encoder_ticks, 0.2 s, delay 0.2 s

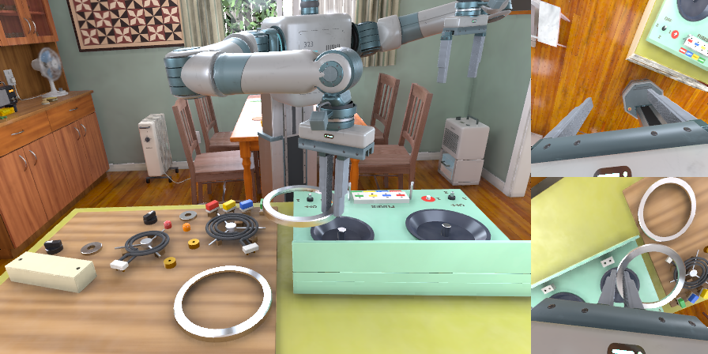R joints 87 48 -86 83 -93 93 100, 680 -371 170, 0 -1 -100, -91 -42 1, 15. L joints 109 54 -86 126 -69 99 -107, 459 262 330, 0 0 -100, 0 -100 0, 128. Torso joints 775. Base. Camera 1165 -752 507, -82 40 -40, 46 89 -5
3043,2592,1074,2992,995,3101,3188,15,3294,2668,1069,3476,1260,3177,832,128,775,0,0,2048

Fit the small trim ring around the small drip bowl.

3000,2493,1063,2955,963,3052,3346,0,3290,2669,1067,3480,1256,3174,833,128,779,0,0,2048
